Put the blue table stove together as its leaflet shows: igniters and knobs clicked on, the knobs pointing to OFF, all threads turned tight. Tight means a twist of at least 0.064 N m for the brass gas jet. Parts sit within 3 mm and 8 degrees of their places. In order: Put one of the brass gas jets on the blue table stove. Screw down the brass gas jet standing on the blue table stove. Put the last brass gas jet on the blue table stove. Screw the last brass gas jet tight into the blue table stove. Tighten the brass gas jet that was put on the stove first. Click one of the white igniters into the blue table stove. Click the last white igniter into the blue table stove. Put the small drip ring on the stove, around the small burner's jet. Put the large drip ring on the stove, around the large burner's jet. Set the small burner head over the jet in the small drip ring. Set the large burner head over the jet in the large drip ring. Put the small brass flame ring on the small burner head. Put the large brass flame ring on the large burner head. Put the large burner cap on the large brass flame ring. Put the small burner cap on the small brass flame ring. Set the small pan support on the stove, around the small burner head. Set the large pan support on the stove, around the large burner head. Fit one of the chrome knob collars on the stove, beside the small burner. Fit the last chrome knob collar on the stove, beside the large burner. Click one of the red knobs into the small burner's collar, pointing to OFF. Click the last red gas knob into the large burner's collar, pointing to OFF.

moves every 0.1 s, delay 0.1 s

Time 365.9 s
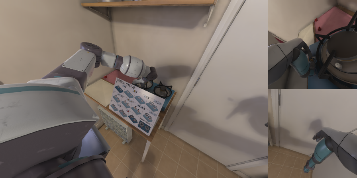C542 R661610291500600500570500571119t521486652i530630654m506630654e647555155 L506651411497599490595500467015t524468634i526419635m509445581e436551379 E545542

L499500497
hold
L499501499
hold
hold
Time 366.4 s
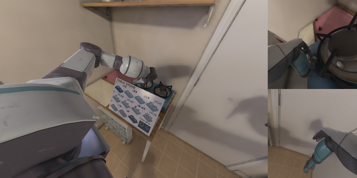C542 R661610291500600500570500571119t521486652i530630654m506630654e647555155 L505652410497599490595500467015t524468634i526419635m509445581e435551378 E545542

hold
L500500500t499499499i500503499
L500501500t500499500i500501500
L500500500t500501500i500499500
hold
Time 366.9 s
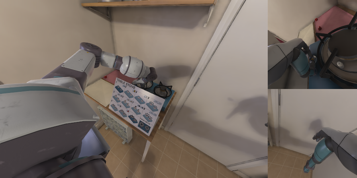C542 R661610291500600500570500571119t521486652i530630654m506630654e647555155 L505652410496599490595500467016t524468634i526419635m509445581e435551378 E545542

Lt500502500i500498500
Lt500504500i499495500m500501505
Lt500507500i499492500m500501508
Lt500507501i499491500m500501509
Lt500504500m500500507
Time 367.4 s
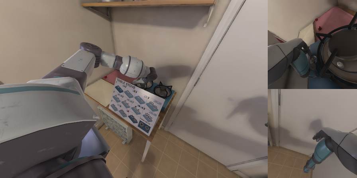C542 R661610291500600500570500571119t521486652i530630654m506630654e647555155 L505652410497599490595500467027t524475634i525410635m509446588e435551378 E545542

L500498500t500501499
L500491500
L500483500
L500476499m500500501
L500476499
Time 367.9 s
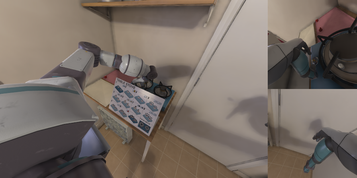C542 R661610291500600500570500571119t521486652i530630654m506630654e647555155 L505646409497599490595500467029t524476633i525407636m509446592e433549378 E545542

L500483500
hold
hold
hold
hold
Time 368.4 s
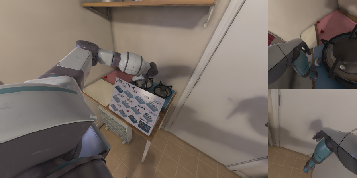C542 R661610291500600500570500571119t521486652i530630654m506630654e647555155 L505642409497599490595500467029t524476633i525407636m509446593e432548378 E545542

hold
hold
Lt500502504i500496506m500500505
Lt500512515i500485516m499496524
Lt501525519i502472517m497471550
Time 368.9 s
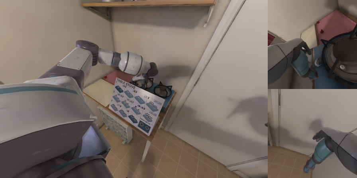C542 R661610291500600500570500571119t521486652i530630654m506630654e647555155 L505642410497599490595500467036t524480640i524400644m509446602e432548378 E545542

Lt499532513i504474510m497434552
Lt498524504i505481502m499438533
Lt497512499m500460509
Lt498504499m500480500
Li501499500
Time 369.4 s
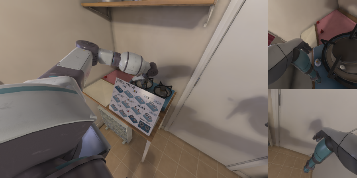C542 R661610291500600500570500571119t521486652i530630654m506630654e647555155 L505642410497599490595500467119t522513652i529371653m506375655e432548378 E545542

hold
L500499501500501500500t500497501i500506501m500502500
L497492504500507500500t500494501i500510501m500507500
L492486508500514499500t500490501i500511501m500510500e484489497
L487487512500518499500t500490500i500510500m500511500
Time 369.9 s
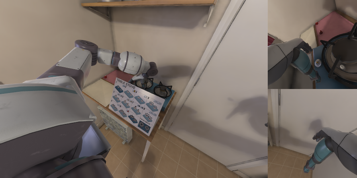C542 R661610291500600500570500571119t521486652i530630654m506630654e647555155 L504640410496599490592500462112t521509653i530379655m506375655e431547378 E545542

L483494515500520499500t500490500i500510500m500510500
L482500517500520499500t500490500i500510500m500510500
L483502518501520498500t500489500i500510500m500510500
L484503517501519498500t500489500i500510500m500511500
L484503515501519499500t500489500i500511500m500511500
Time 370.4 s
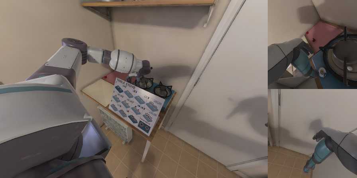C542 R661610291500600500570500571119t521486652i530630654m506630654e647555155 L495638419495600492571498430075t522490653i530397655m506394655e415544373 E545542

L485503515500519499500t500489500i500511500m500511500
L485503515500520498500t500490500i500511500m500511500
L485503514501520498500t500491500i500505500m500511500e472498487
L485503514501520498500t500491500i500505500m500505500
L486503514501519498500t500498500m500505500
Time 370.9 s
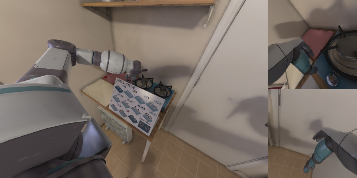C542 R661610291500600501570500571119t521486652i530630654m506630654e647555155 L488640427494600494543497410045t521475653i530410655m506410655e402544368 E545542

L485505514500519498500t500497500i500503500
L486504514500520498500t500499500m500501500
L486503514500520498500t500495499i500504499m500502499
L486503514501519498500t500498500i500501500m500501500
L485503513500519498500i500499500
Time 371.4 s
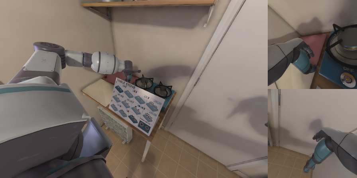C542 R661610291500600500570500571119t521486652i530630654m506630654e647555155 L481642434494600496510496401036t522471653i530415654m506413654e390546361 E545542

L486503513500520498500m500499500
L486504514500520498500
L486505514500519498500
L486504514500519498500
L486503514500519498500
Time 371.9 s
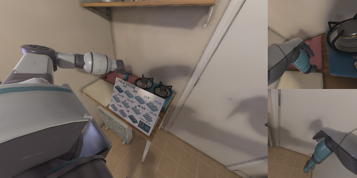C542 R661610291500600500570500571119t521486652i530630654m506630654e647555155 L474644440494600497476496403038t521471653i530413655m506412654e382547355 E545542

L486503514500520497500
L485504514500520497500
L484504514500519498500
L485503515500519498500
L485503515499519498500
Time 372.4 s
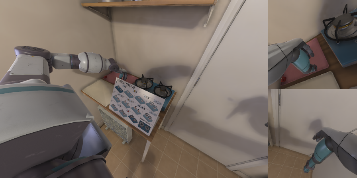C542 R661610291500600500570500571119t521486652i530630654m506630654e647555155 L468645447496600499447497415038t521471653i530413655m506412654e379547353 E545542

L485504516499520499500
L485504516500520499500
L484504516500520499500
L482505516500519498500
L482505518500519498500
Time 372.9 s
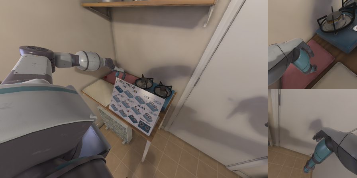C542 R661610291500600500570500571119t521486652i530630654m506630654e647555155 L459647455498600499419498441038t521471653i530413655m506412654e383548355 E545542

L482505518500519499500e521501516
L484504517500518499500
L487502516500516499500
L491503509
L497501504500504500500
